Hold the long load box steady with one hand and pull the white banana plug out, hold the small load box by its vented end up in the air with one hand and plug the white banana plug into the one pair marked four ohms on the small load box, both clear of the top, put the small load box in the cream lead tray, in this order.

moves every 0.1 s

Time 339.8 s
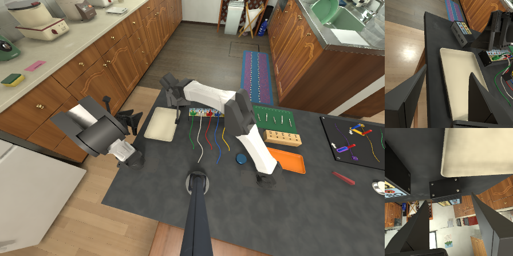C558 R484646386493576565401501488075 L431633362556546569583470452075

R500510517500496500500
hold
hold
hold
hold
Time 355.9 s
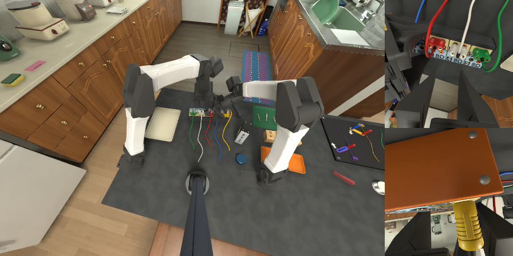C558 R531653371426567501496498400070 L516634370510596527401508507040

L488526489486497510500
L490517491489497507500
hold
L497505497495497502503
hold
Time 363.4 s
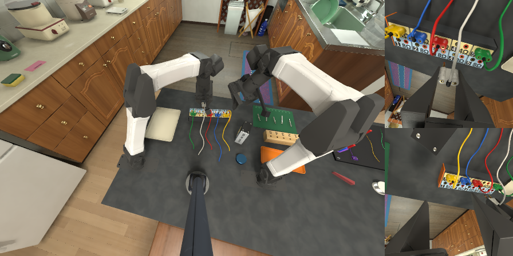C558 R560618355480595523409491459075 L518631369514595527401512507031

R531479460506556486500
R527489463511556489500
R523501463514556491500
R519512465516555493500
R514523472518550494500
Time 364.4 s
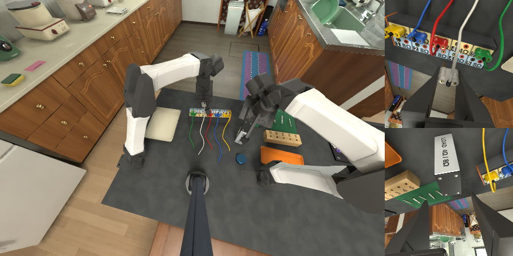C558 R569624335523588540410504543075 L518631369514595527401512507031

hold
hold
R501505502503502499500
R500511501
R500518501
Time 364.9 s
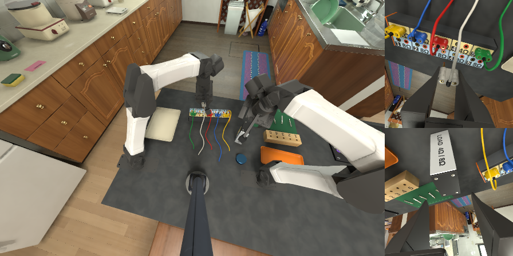C558 R569625336524588542411503546075 L518631369514595527401512507031

R500524501502502499500
R500527502
R500527504
R500528504503501500500
R499526505503500500500
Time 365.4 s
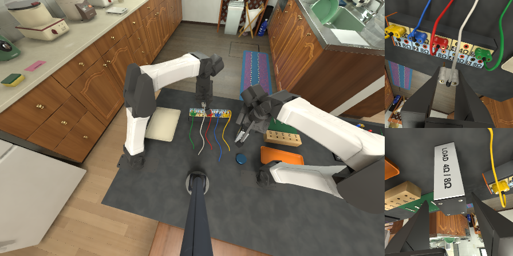C558 R569635334526588539412506546075 L518631369514595527401512507031

R499522505
R498517505
hold
hold
R499504504502500500500
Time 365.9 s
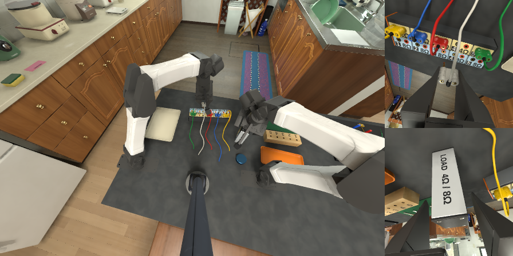C558 R569640335525588540411504546075 L518630369514595527401512507031

R500503503501500500460
R500504501501500499460
R501504500500500499460
R500504500500500499460
R501504499500500499490
R501504499500500499490
R501504499500500499490
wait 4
R502493499500499500500
R502482500501499502500
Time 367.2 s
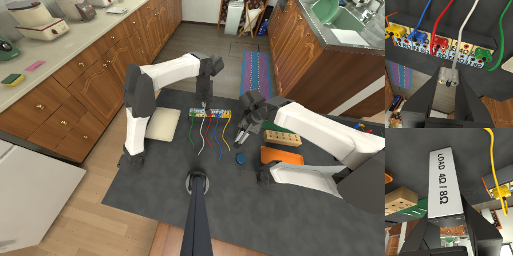C558 R569640336525588541411503546040 L518630369514595527401512507031

R504473507507500512500
R504465514514500524500
R505455522523501536500
R502449527529498543500 L503484497
R494450527532492545500 L499483495505500498500
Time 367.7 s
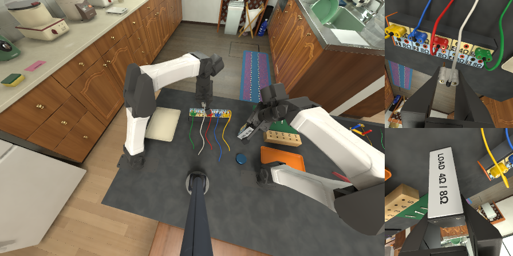C558 R574631338510586550418479553040 L518630369514595527401512507031

R487455523532486544500 L495479492509499499500
R481455522533481543500 L490465482514500500500
R476450522536477542500 L487451472518501501500
R472444524539475541500 L495435468523501498500
R469441525541473540500 L504425467527500495500
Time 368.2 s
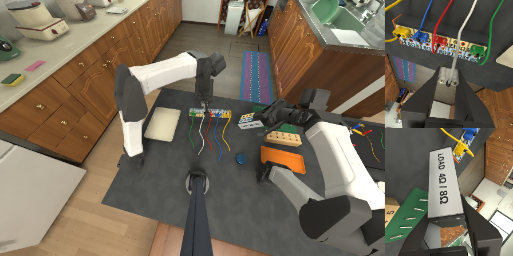C558 R575622343474565571436433538040 L517622364515592537401511511031

R465441525544469535500 L513423468528498493500
R462443524545466530500 L521426471528497491500
R461447525546464523500 L533435478528495490500
R462447526548464516500 L542445484526494489500
R463446527550465507500 L547453495525494489500
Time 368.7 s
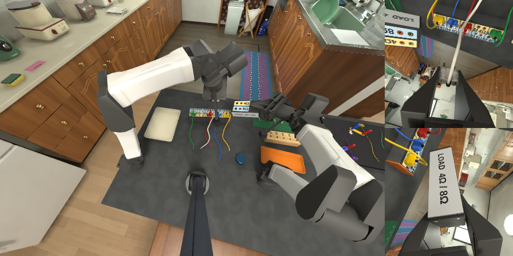C558 R568614352442526577457410499040 L526600351526577559403517519031

R465446526551466499500 L550465508522495489500
R471451520549472494500 L539491516515495495500
R477459513543478490500 L525511518508496499500
R485462507536485491500 L513514516
L507510511502498500500
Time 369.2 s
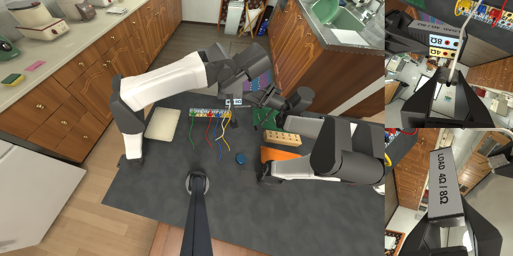C558 R557606362419496558468419450040 L539593351530563572405523520031

R495474501
hold
hold
L501501508501499499500
L500496510501500497500
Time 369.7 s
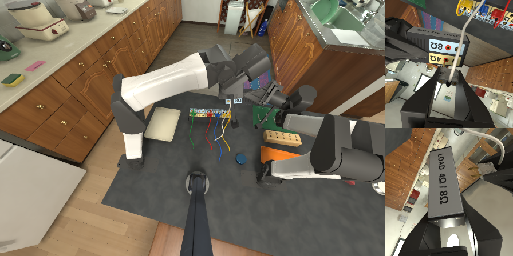C558 R557603361417493555467427440040 L540593352530562572405524520031

L500495513501500495500
L501497515501500495500
L501498515501500494500
L502495513501500494500
L502493511
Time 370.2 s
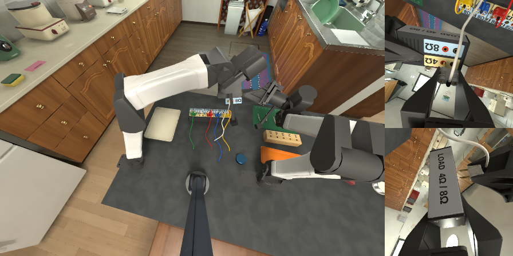C558 R556603361416493554467427440040 L540596356529562573405524518031

L502490509501500494500
R499487503 L501490507
hold
hold
hold
L500493504502500496500
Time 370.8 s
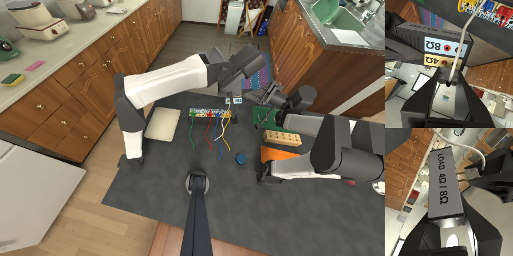C558 R556603361416493554467427440040 L541596358531561573405526518031

L501495505
L501495504504500495500
L501493503506499495500
L501493502507499495500
L501493502508498495500
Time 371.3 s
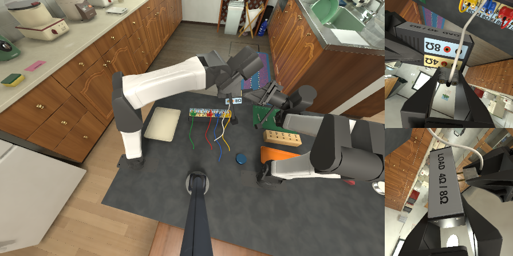C558 R556603361416493554467427440040 L541597358532560573406528518031

hold
L500492504507498496500
L499492504506498497500
hold
hold
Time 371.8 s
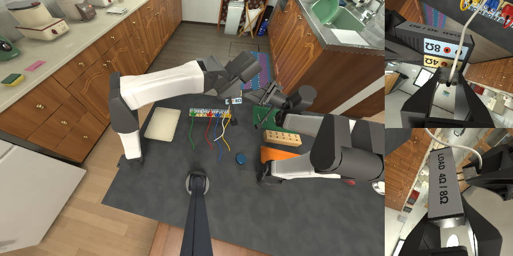C558 R556603361416493554467427440040 L541597358533556576406529519031

R494478494506495499500 L501512505503497502500
R489472485506490498500 L502531507501496507500
R485468477507485497500 L500546511498496511500
R481464469508481496500 L498558515496497514500
R478462462511478494500 L496568517494497517500
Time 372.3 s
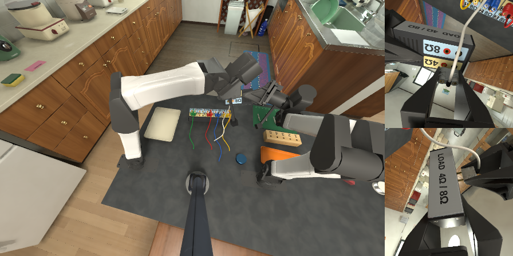C558 R556603361416494554468426441040 L542598358531555577406528518031

R475460455513475493500 L493576518492498519500
R474457450514472492500 L491582519492497520500
R472455445515469492500 L490588521491497522500
R471453442515467491500 L488592522490497523500
R470451439516465491500 L486595522490497524500
R470451438 L485594522
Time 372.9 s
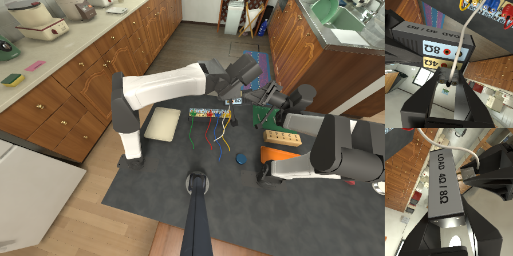C558 R556604360415495553467426441040 L542601359530556577405526517031

R471451440516466491500 L486587521491497522500
R475454450515472494500 L490569517493497517500
R480457462513478496500 L495547513496499511500
R484461472511483497500 L499525508498500505500
R488466481509489499500 L502508504500501501500
R494472491507495500500 L504503502500502500500
R499478500505500501500 L505502502501502499500
R499478501505501501500 L505508503500501501500
L504514505499501503500
L504516505
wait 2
R499482484503497501500 L507516496495502505500
R500486470501496502500 L509516487490503508500
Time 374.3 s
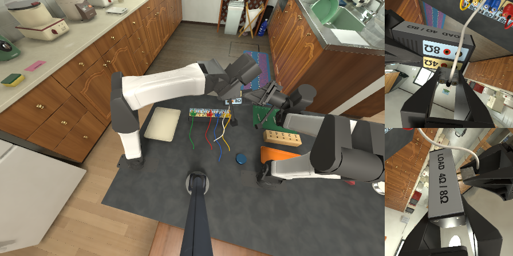C558 R557604361416494554467426441040 L542599359531555577406528518031

R504486459498497504500 L514517478487504511500
R505487451496498506500 L516519470485504514500
R504485449496497506500 L514523470485502515500
R499481452499494505500 L510530475486500516500
R491474456505489500500 L502544488487499517500
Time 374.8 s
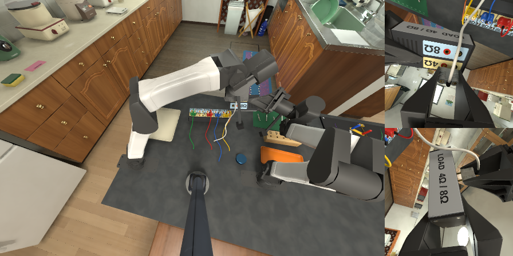C558 R561604352421493561469419451040 L547598351530566569405521522031

R483468460511485496500 L495559502489497518500
R478465460511481494500 L492573515490496519500
R475464458511479493500 L491584523491495521500
R473463455514477490500 L487597526490494525500
R472462453517477487500 L483606527489494528500
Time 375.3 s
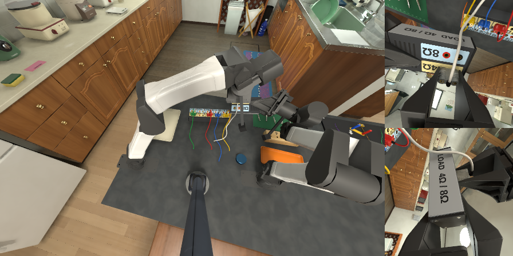C558 R561603348419493558472418450040 L547599349529569566404519522031

R473462454517477488500 L482608529490493530500
R475463459515479490500 L482604531491493529500
R483470472511487494500 L485587528493494524500
R492478487507495499500 L489574525495494520500
R498485496505500500500 L493560522496495516500
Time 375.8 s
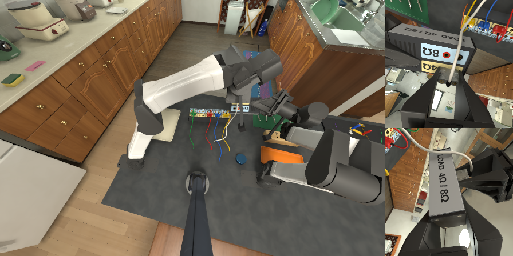C558 R561603347418493557473417451040 L547600348529571565404519522031

R501490501503503501500 L495547519497496513500
R500489502504503500500 L495546519497496513500
L494547518
hold
hold
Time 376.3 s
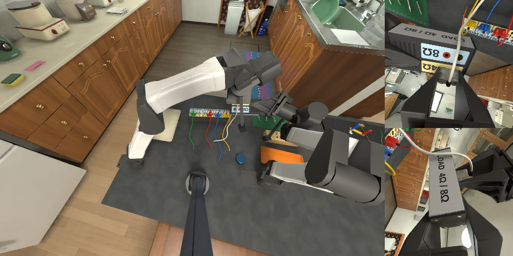C558 R562605348420494560473415455040 L548601349530571564405520522031

hold
hold
R500484503501503502500 L493524513500497509500
R502484508498504504500 L493507511502497505500
R504485510497505504500 L493494510503497502500
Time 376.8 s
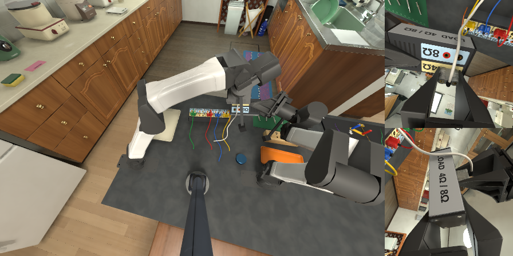C558 R562605349420494560472415454040 L548601349530571564405521522031

R504486511497506504500 L493487508503497500500
R503484509499504503500 L493492510503497501500
R500484505500502502500 L493500511503497503500
R500486505 L494504511502497504500
L494505512
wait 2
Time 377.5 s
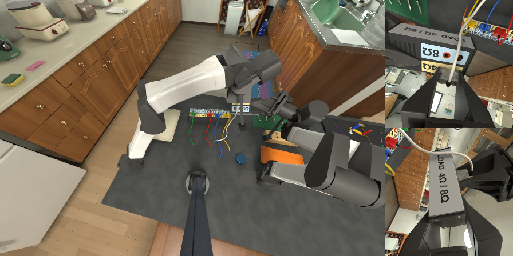C558 R562604349420494560473415455040 L548599349530571564405521522031

R501486505 L494505512502497504515
hold
hold
hold
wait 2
L497503505502498503503
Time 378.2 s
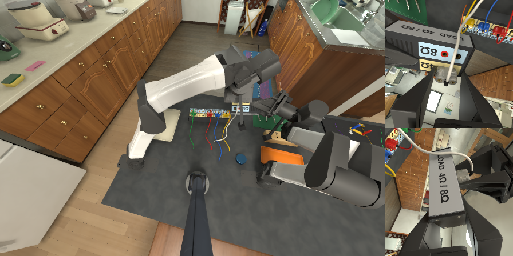C558 R562604349420494560474413457040 L547599350529571564404520521049

L499498497501499501500
L501493489500504502508
L502488482501512505500
L505486480503522508505
L512490480507532512500
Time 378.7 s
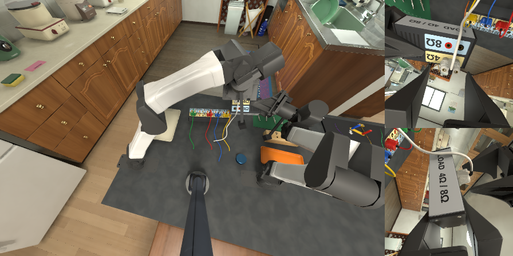C558 R562604349420494560474413458040 L548594347534569564406520528062

L513496481510540517505
L511499484514545520500
L511498487516548520504
L513498488518550519500
L514498488520551519503
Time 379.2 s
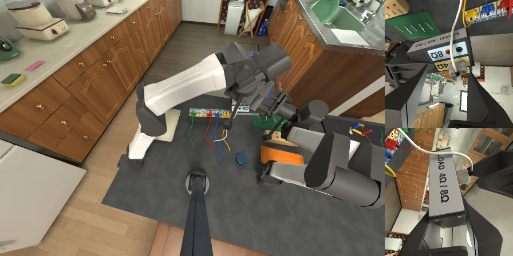C558 R562604349420494560474413458040 L550595343545571555427494568074

L514493489521551517500
L518488490521552515500
L526489492520552513500
L531497492519552513500
L528509492517550515500
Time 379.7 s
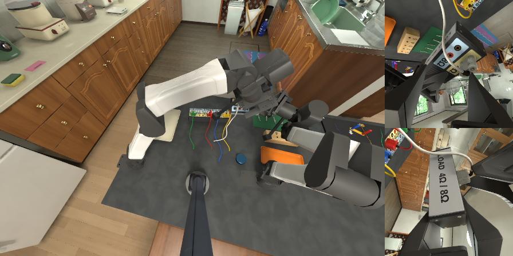C558 R562604349420494560474413458040 L554596341555572543473467590074

L523516494515545516500
L518518496512537514500
L514517497509528511500
L511515497
hold
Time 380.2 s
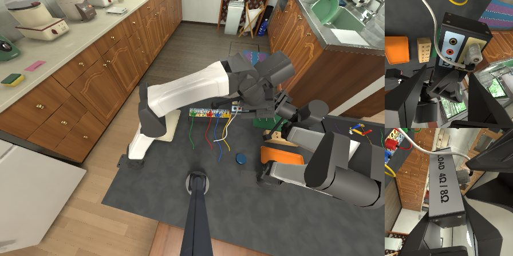C558 R562604349420494560474413458040 L557598340559574532508454589074

hold
hold
L503509502500503502500
L500507505500502503500
L500506506
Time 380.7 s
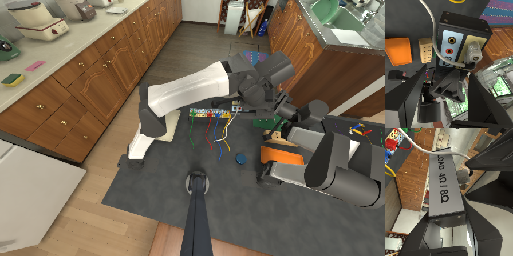C558 R562604349420494560474413458040 L557598341560574531512453588074

L501505506500502502500
L501504507501502500500
L502503509501502498500
L504508512
L506513513
